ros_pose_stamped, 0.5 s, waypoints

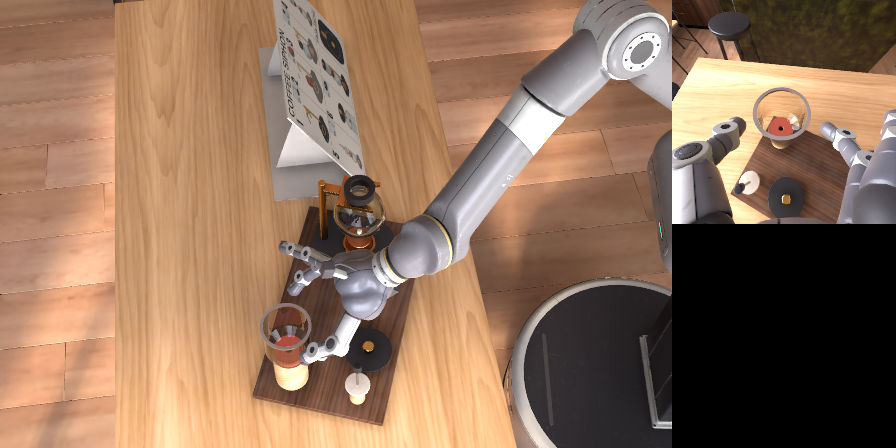R 766 266 216, 73 16 -67, 21 -98 0, 102, tips 0 -64 176, 30 124 157, 0 62 178, -30 123 159. Camera 666 989 1648, 3 -54 -84, -100 -4 -1
pose: {position: {x: 0.7659, y: 0.2660, z: 0.2163}, orientation: {x: -0.909, y: -0.096, z: -0.404, w: 0.044}}
gripper: {position: 0.1025}
thumb: {thumb_x: 0.0000, thumb_y: -0.0643, thumb_z: 0.1755}
index: {index_x: 0.0303, index_y: 0.1244, index_z: 0.1569}
middle: {middle_x: 0.0000, middle_y: 0.0615, middle_z: 0.1779}
ring: {ring_x: -0.0303, ring_y: 0.1228, ring_z: 0.1587}

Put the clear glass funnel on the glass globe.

pose: {position: {x: 0.7916, y: 0.2707, z: 0.1910}, orientation: {x: -0.908, y: -0.096, z: -0.405, w: 0.045}}
gripper: {position: 0.0989}
thumb: {thumb_x: 0.0000, thumb_y: -0.0623, thumb_z: 0.1755}
middle: {middle_x: 0.0000, middle_y: 0.0595, middle_z: 0.1779}
ring: {ring_x: -0.0303, ring_y: 0.1250, ring_z: 0.1565}
